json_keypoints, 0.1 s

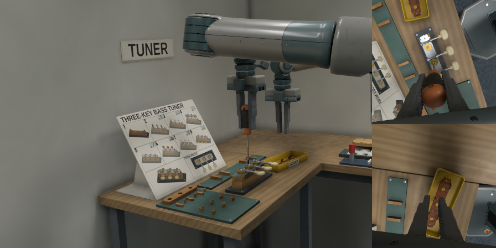R 475 -414 127, 0 0 -100, -99 14 0, 18. L 517 -112 206, 0 0 -100, -93 36 0, 33. Base. Camera 67 1153 475, 47 -86 -19, -88 -46 -6
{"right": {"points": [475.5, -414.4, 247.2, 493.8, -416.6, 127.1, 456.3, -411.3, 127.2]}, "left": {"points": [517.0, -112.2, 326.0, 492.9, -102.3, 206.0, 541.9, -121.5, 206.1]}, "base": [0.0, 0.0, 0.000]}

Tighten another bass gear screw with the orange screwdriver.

{"right": {"points": [475.6, -414.3, 247.2, 493.9, -416.5, 127.2, 456.4, -411.2, 127.3]}, "left": {"points": [516.9, -112.4, 326.0, 496.3, -117.9, 206.0, 537.4, -105.7, 206.0]}, "base": [0.1, -0.1, 0.000]}
